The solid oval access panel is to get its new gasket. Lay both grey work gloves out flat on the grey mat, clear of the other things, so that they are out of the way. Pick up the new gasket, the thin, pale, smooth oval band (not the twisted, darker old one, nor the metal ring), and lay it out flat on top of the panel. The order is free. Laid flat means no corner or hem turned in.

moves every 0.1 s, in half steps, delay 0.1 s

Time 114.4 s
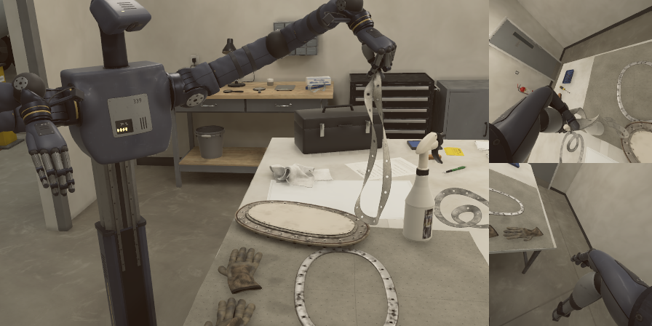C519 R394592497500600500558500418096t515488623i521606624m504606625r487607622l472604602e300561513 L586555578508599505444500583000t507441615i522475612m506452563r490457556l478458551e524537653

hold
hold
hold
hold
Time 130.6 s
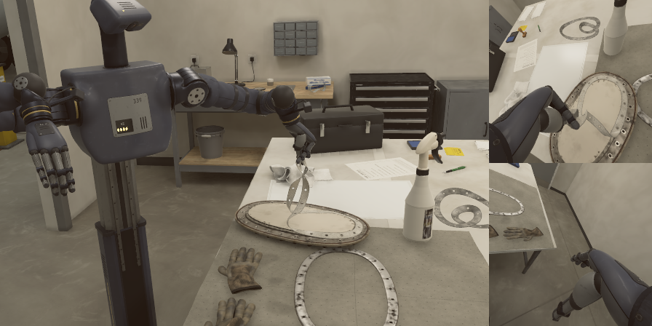C519 R393592497500600500558500418096t515488623i521606624m504606625r487607622l472604602e300561513 L538628611479593470418466453000t507441615i522474613m506452563r490457556l478458551e507594689

L494526517491530510500e458534524
L495526515491528510500e461532521
L496520512492520507500i502509492
L496508506i502509493
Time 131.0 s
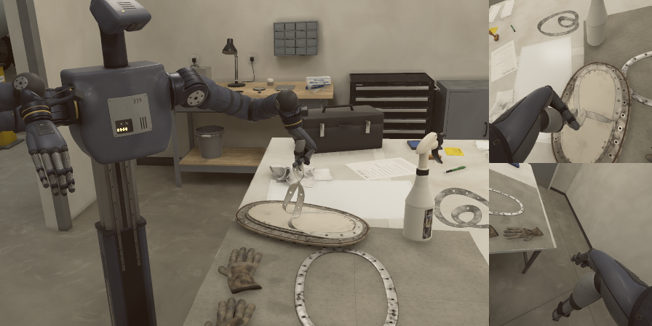C519 R394592497500600500558500418096t515488623i521606624m504606625r487607622l472604602e300561513 L536633614466589469414458472000t507440615i522476611m506452563r490457556l478458551e498601694

hold
hold
Li503511490
hold
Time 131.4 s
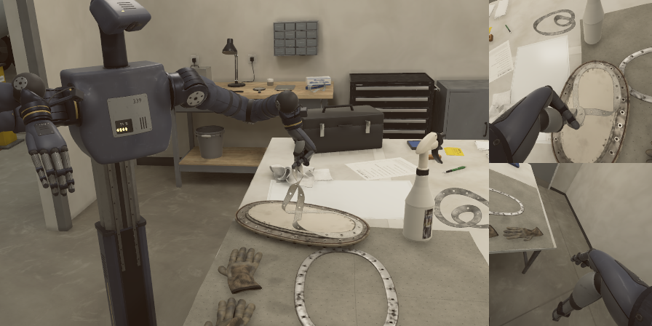C519 R393592497500600500558500418096t515488623i521606624m504606625r487607622l472604602e300561513 L536633614466589469414458473000t507440615i522475612m506452563r490457556l478458551e498601694

hold
Li502509492
Li502509493
hold
hold
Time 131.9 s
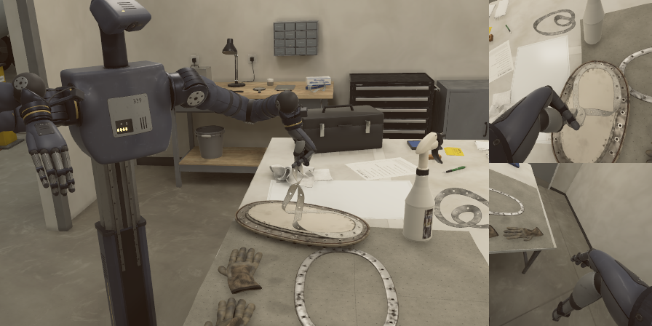C519 R394592497500600500558500418096t515488623i521606624m504606625r487607622l472604602e300561513 L536633614466589469414458473000t507440615i522475612m506452563r490457556l478458551e498601694

Li503511490
hold
L500498496500502500500
L500494483496504501500i502509492
L499488468494504502500i502509493
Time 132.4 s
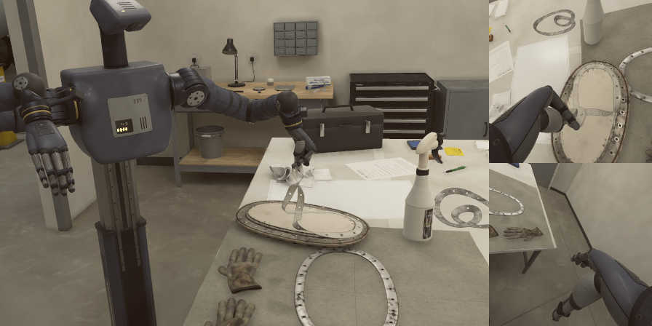C519 R393592497500600500558500418096t515488623i521606624m504606625r487607622l472604602e300561513 L536632614466589469413457474000t507440615i522476611m506452563r490457556l478458551e499601693

L500482460494506502500
L503480456495508504500
L507478455497508503500i503511490
L507476455498508501500
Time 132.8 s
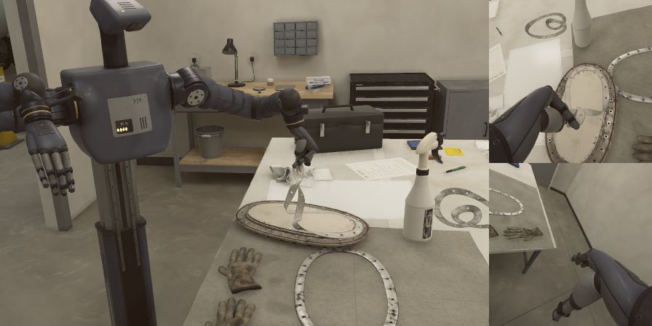C519 R393592497500600500558500418096t515488623i521606624m504606625r487607622l472604602e300561513 L536629605462587467413454480000t507440615i522474613m506452563r490457556l478458551e507595689

L510474458500508500500
L513472459502508499500i502509492
L515470460506510498500i502509493
L518470463509510495500
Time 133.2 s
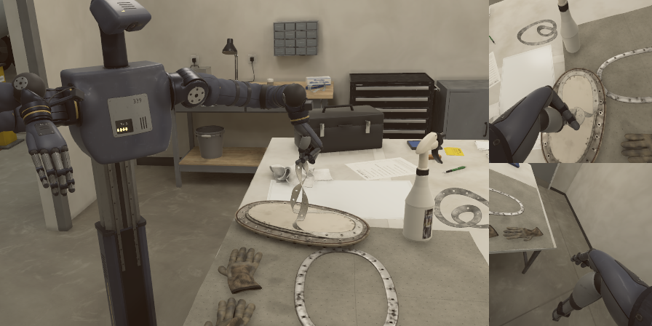C519 R394592497500600500558500418096t515488623i521606624m504606625r487607622l472604602e300561513 L539623595460587471412455485000t507440615i522476611m506452563r490457556l478458551e517577683

L524468468511510494500e528344455
L528466471512508493500i503511490
L526464471515510494500
L529464474516510492500
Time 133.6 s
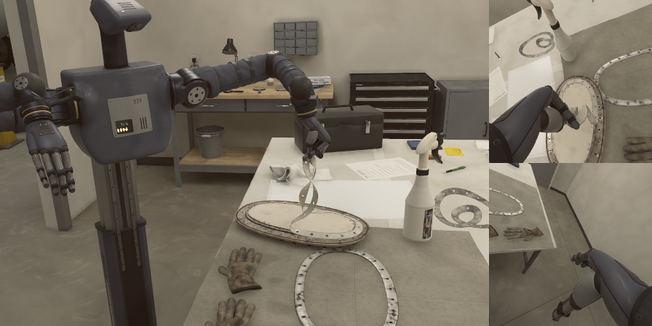C519 R394592497500600500558500418096t515488623i521606624m504606625r487607622l472604602e300561513 L544616589463591482409460487000t507440614i522475612m506452563r490457556l478458551e522547671

L531464480518508491500i502509492
L532464484520508491500
L533466486522508490500
L532466488524508489500
